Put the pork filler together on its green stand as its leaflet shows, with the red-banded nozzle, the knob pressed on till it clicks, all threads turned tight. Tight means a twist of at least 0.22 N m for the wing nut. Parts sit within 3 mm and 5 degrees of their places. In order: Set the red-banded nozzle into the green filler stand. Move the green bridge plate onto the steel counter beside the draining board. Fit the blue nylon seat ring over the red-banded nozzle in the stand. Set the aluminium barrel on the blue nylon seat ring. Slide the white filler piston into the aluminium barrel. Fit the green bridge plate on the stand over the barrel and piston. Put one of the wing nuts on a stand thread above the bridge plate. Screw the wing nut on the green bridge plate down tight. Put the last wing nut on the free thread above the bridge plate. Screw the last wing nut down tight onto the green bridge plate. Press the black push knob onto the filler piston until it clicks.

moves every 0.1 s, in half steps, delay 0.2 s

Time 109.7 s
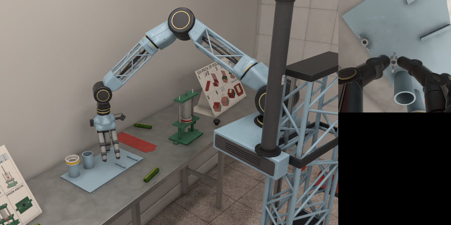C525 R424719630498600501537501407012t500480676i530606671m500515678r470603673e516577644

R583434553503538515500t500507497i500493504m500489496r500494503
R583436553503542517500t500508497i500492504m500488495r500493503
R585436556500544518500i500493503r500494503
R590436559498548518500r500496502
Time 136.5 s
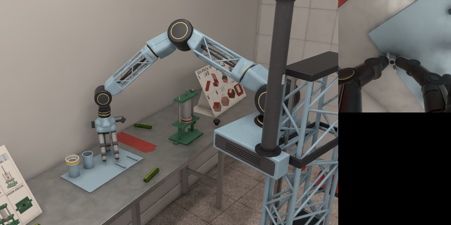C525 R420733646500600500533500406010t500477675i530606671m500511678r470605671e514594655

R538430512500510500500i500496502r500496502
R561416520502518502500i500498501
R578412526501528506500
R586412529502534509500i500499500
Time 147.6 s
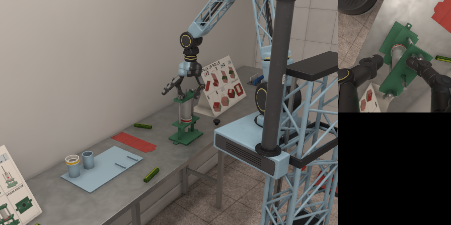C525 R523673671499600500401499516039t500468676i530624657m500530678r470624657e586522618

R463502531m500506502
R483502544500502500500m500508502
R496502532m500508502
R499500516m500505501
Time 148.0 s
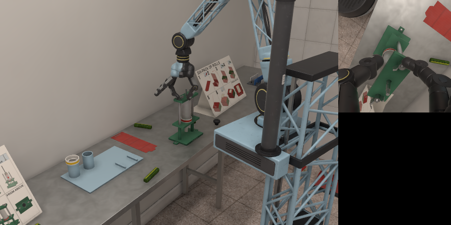C525 R514673671500600500401500517033t500468676i530624657m500524677r470624657e582523621

Rm500502500
hold
R498500500t500502500m500499499
R494502499500502500500t500505500
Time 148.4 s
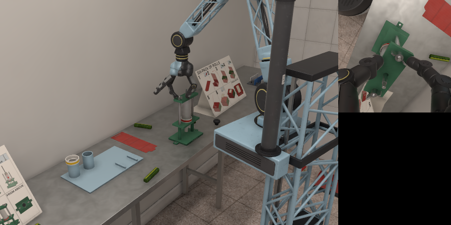C525 R514673675500600500402500518042t500468676i530624657m500533679r470624657e582524624

R489504496500504500500t500505500
R486506497500504500500t500505500
R486506497500504500500t500505500
R492502498t500505500
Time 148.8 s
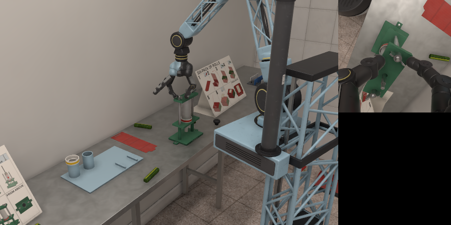C525 R513673675500600500402500519037t500471676i530624657m500532678r470624657e581525624

Rt500505500
Rt500505500
Rt500505500
Rt500502499m500496499
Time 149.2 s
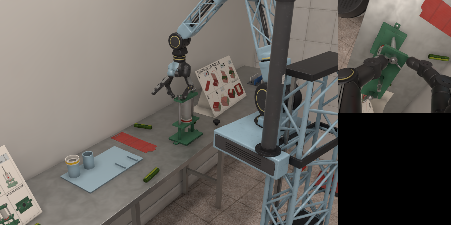C525 R511674675501600500402501521032t500477676i530624657m500532678r470624657e580525625

R498502500t500507497i500498502m500487497r500496503
Rt500513494i500494505m500478493r500493506
R498502500500502502500t500518492i500492507m500474490r500493506
R498500500500514502500i500492506m500483493r500492506
R496500501500532500500t500519493i500492506m500485495r500492506
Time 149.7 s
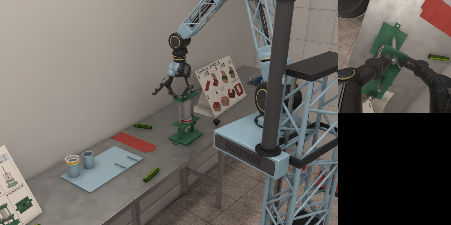C525 R511674675501600500402501521017t500480675i530622659m500520675r470621660e580525625

R496500501500542500500i500492506r500492506
R496498501500544500500i500492505r500492505
R496500501500542502500i500492505m500485494r500492505
R495500503500542502500i500495503r500494504
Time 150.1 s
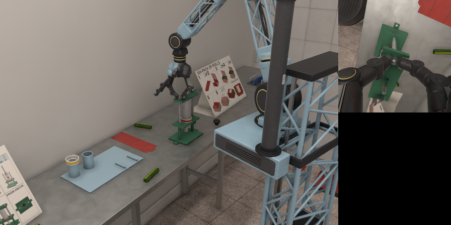C525 R511674674501600500408501539010t500482675i530612667m500515674r470612667e579525624

R496500501500544500500i500494503r500493504
R494500501500544500500r500496502
R495500503500538500500
R495500503500530502500i500495502r500498501
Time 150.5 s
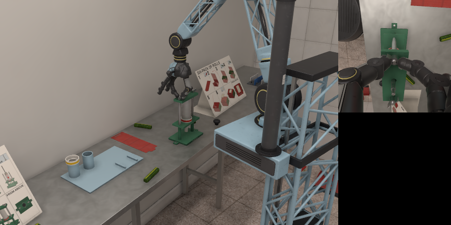C525 R511674674500600500424501565010t500482675i530604672m500515674r470603673e577525622

R493500503500526502500
R494500501500524500500i500495502r500497501
R493500503500526500500
R493500503500526500500
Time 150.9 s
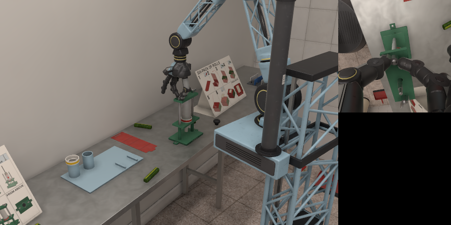C525 R511674674500600499441501581010t500482675i530598675m500515674r470600675e576525621

R493500503502520500500r500497501
R493500503502514500500
R493500503500512502500
R493500503500510502500
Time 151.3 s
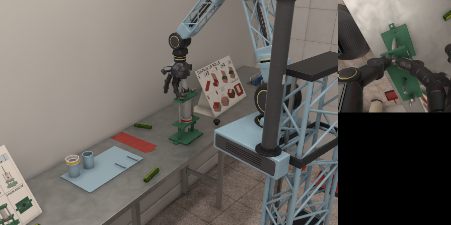C525 R511674674501600499454501589010t500482675i530595676m500515674r470597675e575524620

R493500503500510500500
R493500503502510500500
R493500503502510502500
R493500503500510502500
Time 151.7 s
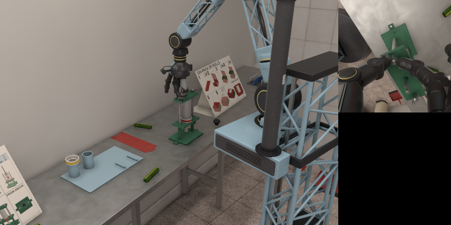C525 R511674674501600499460501592010t500482675i530595676m500515674r470595676e575524620

R493500503500512500500
R493500503500512500500
R498500500500500500500
hold
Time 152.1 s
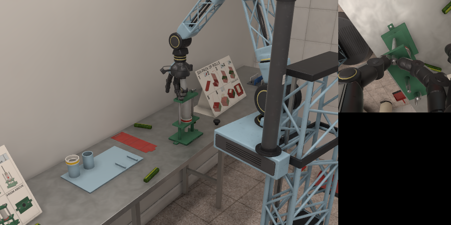C525 R512674674500600499465501594010t500482675i530595676m500515674r470595676e575524619

hold
hold
hold
R500500500500500500500
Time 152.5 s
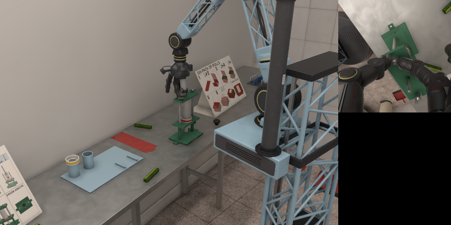C525 R512674674501600499464501593010t500483675i530595676m500516674r470595676e575524619

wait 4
R500500500500500500500
hold
hold
hold
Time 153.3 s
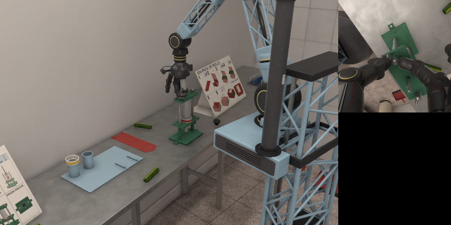C525 R512674674501600500463501593010t500484675i530595676m500516674r470595676e575524619

R500500502500494500500t500511495m500489496
R498500502500486500500t500503499m500497499
R497500504500484500500t500499500m500501500
R500498502500486500500
R500500502500492500500t500500499m500501500
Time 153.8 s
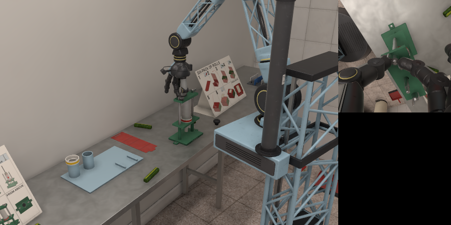C525 R512674674501600500457501590011t500482675i530595676m500517674r470595676e575524619

Rt500500499m500502500
Rt500497499m500504500
Rm500503500
R500494500t500499500m500501500
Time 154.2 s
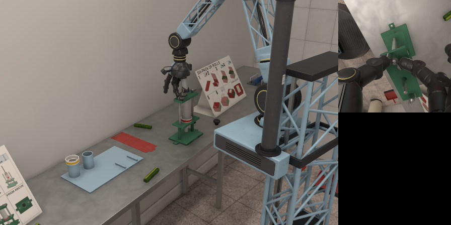C525 R511674674501600500453501588015t500480675i530595676m500518674r470595676e575524620

R502476500t500494500i500508496m500505501r500509496
R506452501500502502500t500489501i500517491m500511503r500517491
R519434506500512502500t500486501i500517490m500515503r500517490
R534428513498524502500t500485501i500516489m500515502r500516489
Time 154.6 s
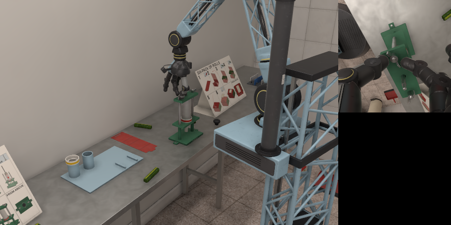C525 R512670675501600500453501588023t500476675i530599674m500523675r470599674e576524619

R549446522497538504500i500514490r500514489
R558470528497550505500r500511492
R558490528497558505500i500506495m500501500r500507495
R554500527499562506500i500502498
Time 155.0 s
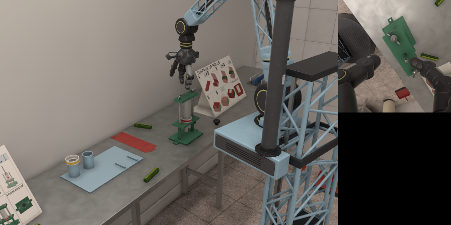C525 R520657678498600499473500596054t500461676i530621661m500538678r470619661e584520610

R550506524501562506500i500502498
R546508523501562506500i500505496r500501499
R544510525501562506500
R540510524503562507500i500502498
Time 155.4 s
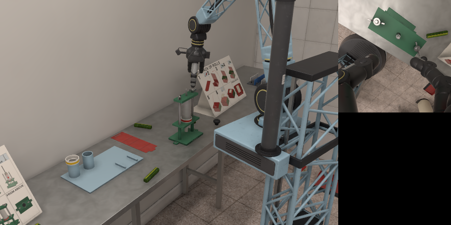C525 R529657682493600500513500599056t500460676i530621660m500539678r470623658e588518606

R538510524503562507500
R536508523503562505500
R534510525503562505500
R531510527505562503500
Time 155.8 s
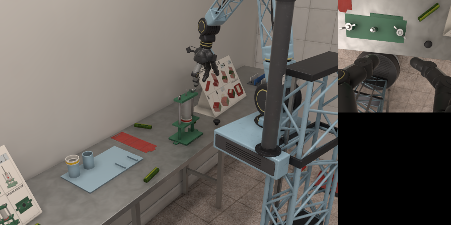C525 R539660688489599507561501579056t500460676i530625657m500539678r470623658e590518605

R531510527505564503500
R531512529505562503500
R529518530506562501500
R528526532506562501500
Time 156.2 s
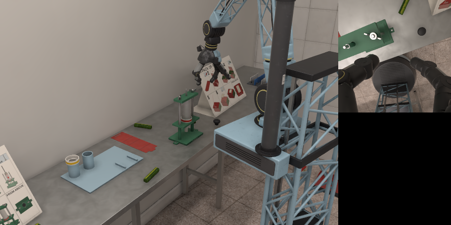C525 R546662694492599515590501543056t500460676i530625657m500539678r470623658e590518604

R526540534506562499500
R528556536506562499500
R525580538506560499500
R525598540507558497500
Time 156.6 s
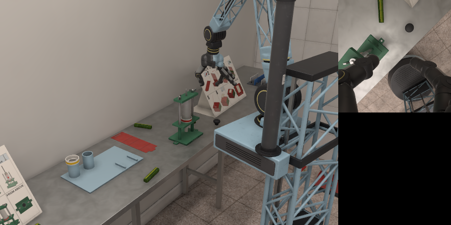C525 R553669701500598521600501498056t500460676i530625657m500539678r470623658e586519609

R521608537507550497500e418550584
R520608534505540497500
R520608531502530498500
R517606528502522498500e411570570
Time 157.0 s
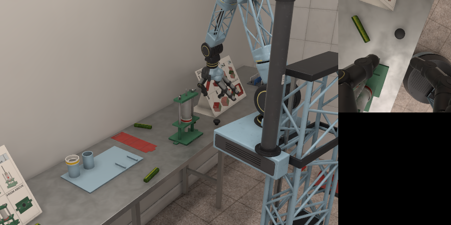C525 R558689709510597523591500459056t500460676i530625657m500539678r470623658e571527624

R514588523504514499500
R511562516502508498500
R508536510
hold
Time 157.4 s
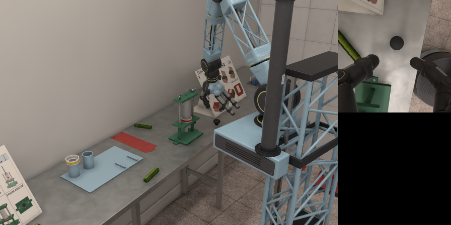C525 R562709715514596523584500446056t500460676i530625657m500539678r470623658e555541640

hold
hold
hold
R500504500
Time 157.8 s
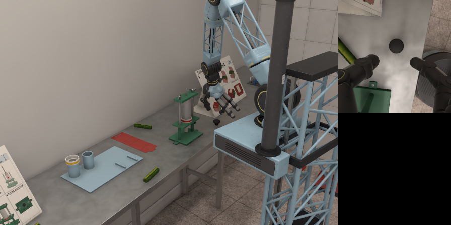C525 R562712716514596522584500446056t500460676i530625657m500539678r470623658e553544644

R504520503
R509536508502500500500
R511548514
R514552513
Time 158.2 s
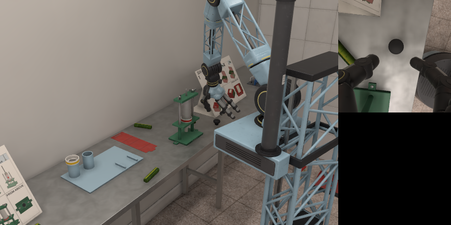C525 R563715716515596523584500446056t500460676i530625657m500539678r470623658e553545645

R514552513500500498500
R510546510
R506538509
R507530507
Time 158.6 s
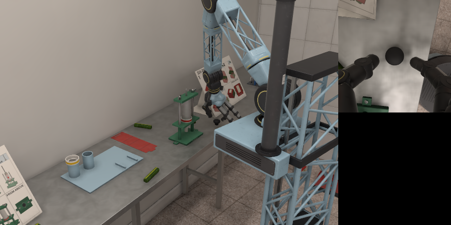C525 R566726719515596523584500446056t500460676i530625657m500539678r470623658e550553653

R503518505
hold
hold
hold
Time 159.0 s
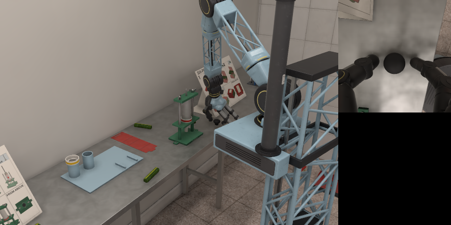C525 R566731720515596523584500446056t500460676i530625657m500539678r470623658e549558658

R502500498t500502500m500499500
Rt500505500m500496500
hold
Rt500505500m500496500
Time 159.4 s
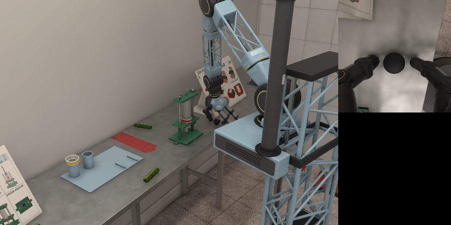C525 R567731720515596523584500446055t500460676i530625657m500538678r470623658e549558658

Rt500505500m500496501
Rt500505500m500496501
Rt500505500m500495500
Rt500505500m500494500
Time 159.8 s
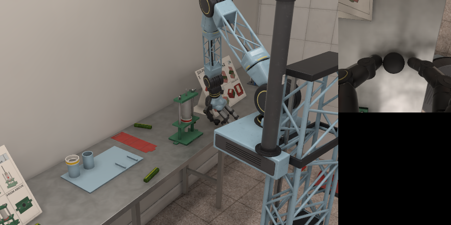C525 R567731720515596523584500446044t500466676i530625657m500533678r470623658e549558658

Rt500505500m500494500
Rt500501500m500499500
Rt500508498i500497503m500487496r500499500
Rt500517494i500493506m500474490r500496503
Rt500523491i500493506m500465485r500493506
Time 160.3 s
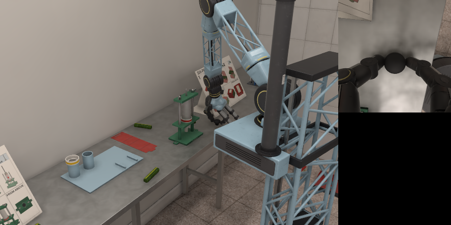C525 R567731720515596523584500446036t500470676i530625657m500529679r470623658e549558658

Rt500523491i500492506m500467486r500493505
Rt500523491i500492506m500466486r500495504
Ri500492506r500495503
R500496498i500492505r500494504
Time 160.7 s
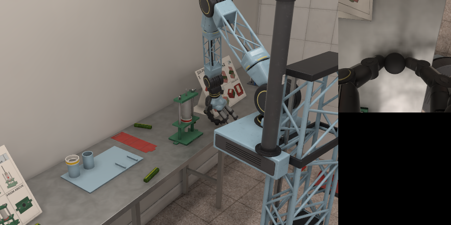C525 R567731720515596523584500446033t500472675i530618663m500527677r470614666e549558658

R498478498i500492505
R496452497i500492505r500494504
R492424490500498500500i500492505
R485402485500494500500
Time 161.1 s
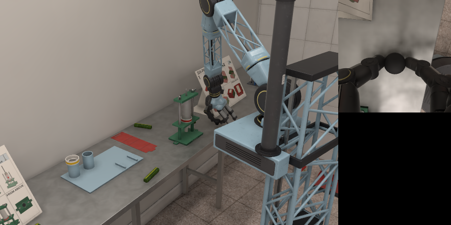C525 R567731720515596523584500446033t500472675i530608669m500527678r470608670e549557657

R476388477500490500500
R469384471500488500500i500499500r500501499
R463384468500484500500
R462384464500480498500i500499500r500500499
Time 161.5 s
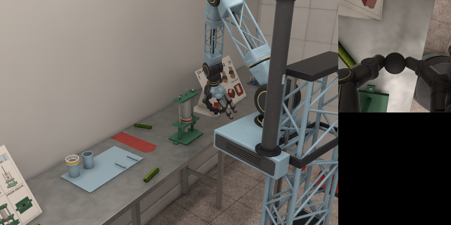C525 R563710717514596524586500449033t500472675i530600675m500527678r470603673e554543642

R462384464500478498500i500497501r500497501
R459386461498476500500r500496502e571444410
R455390458498472500500i500496501r500494503e580450416
R450394453500468500500
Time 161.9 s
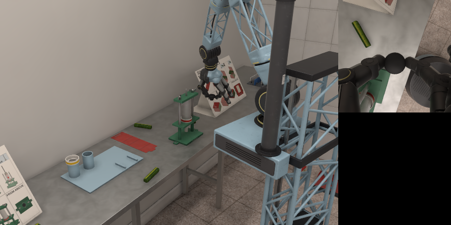C525 R555685709511596527592501461033t500472675i530598675m500527678r470603673e563528620

R436408442500458498500
R428424433500452498500r500497501
R423442428498450500500
R421454427498452500500
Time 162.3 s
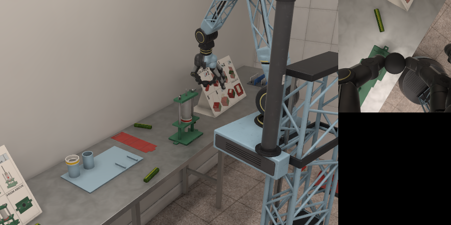C525 R544663699504596529599500485033t500472675i530594676m500527678r470597675e579519603

R427472437500462500500
R441490449500472500500
R462512466498484502500
R479526482498492502500
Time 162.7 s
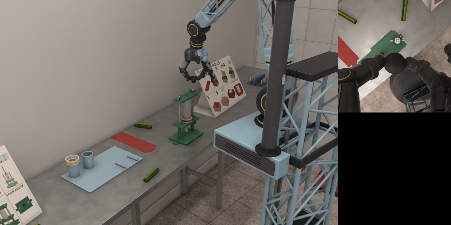C525 R528653685495596528598499518033t500472675i530594676m500527678r470595676e588516593

R489522492
hold
hold
hold
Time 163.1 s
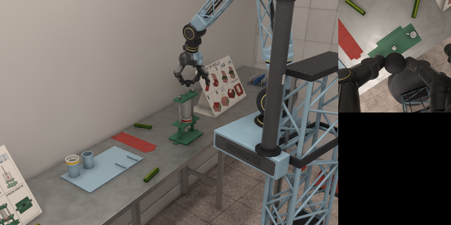C525 R522657680493596527597500526033t500472675i530594676m500527678r470595676e586517594

hold
hold
R499502504
R498504508
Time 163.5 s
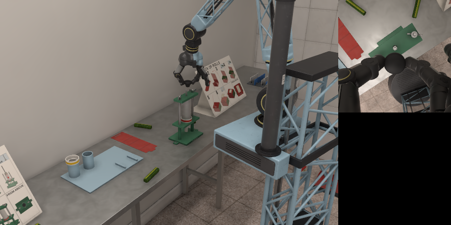C525 R522657680493596527597500526033t500472675i530594676m500527678r470595676e586517594

R498506510
R498504508
R498504508
R498504510
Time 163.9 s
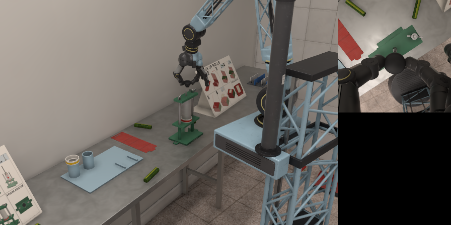C525 R521658681493596527597500526033t500472675i530594676m500527678r470595676e585517595

R498506510
R496504509
R496504507
R496504507
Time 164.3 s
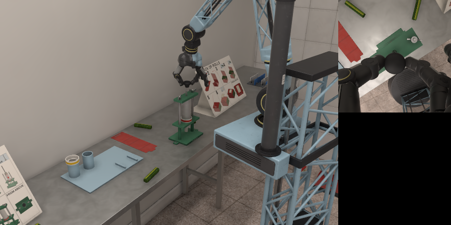C525 R521659683493596527597500526033t500472675i530594676m500527678r470595676e583517596

R498506508
R498506508
R499508506
R500508502
